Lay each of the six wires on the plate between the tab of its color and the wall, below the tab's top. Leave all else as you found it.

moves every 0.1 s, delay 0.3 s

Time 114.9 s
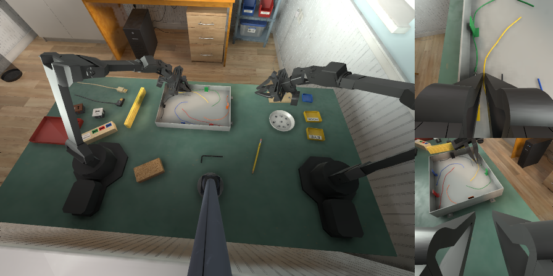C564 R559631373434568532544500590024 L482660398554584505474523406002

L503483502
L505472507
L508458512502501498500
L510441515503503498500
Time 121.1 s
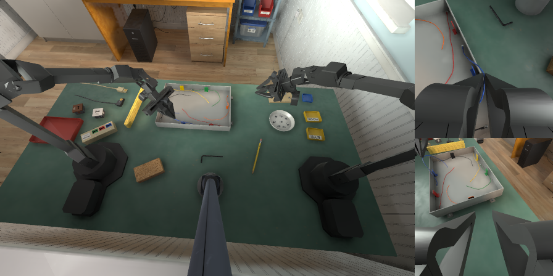C564 R559630373434568532544500590024 L466646342541585468438501422002

hold
hold
L501500509
L501500517501500499500
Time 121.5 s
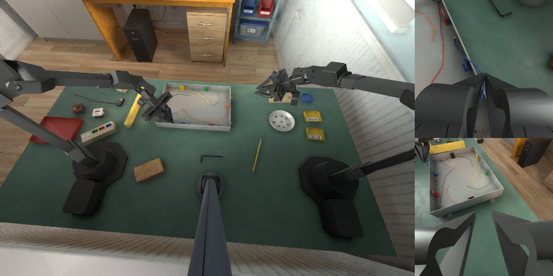C564 R559630373434568532544500590024 L464651342542585468438501422002

L501501523502500499500
L502503524
L501508518
L501512513501502499500
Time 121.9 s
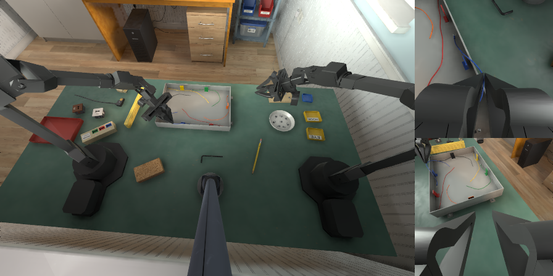C564 R559630373434568532544500590024 L464652344541585468438500422002

L502513511501507499500
L503513511501511499500
L503510511501513499500
L503507510501512500500
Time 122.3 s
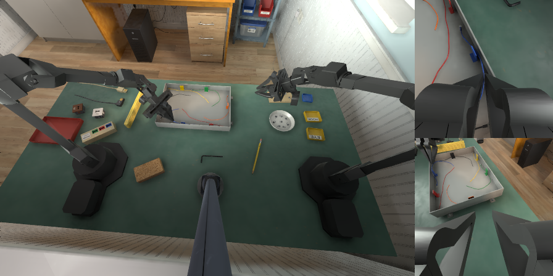C564 R559630373434568532544500590024 L463656348540585467436500423002

L503503509501508500500
hold
L503498506501502499500
hold
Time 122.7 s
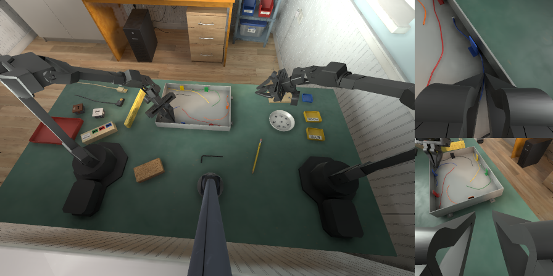C564 R559630373434568532544500590024 L463660350535585462427500432002

hold
L503498506502500499523
hold
hold
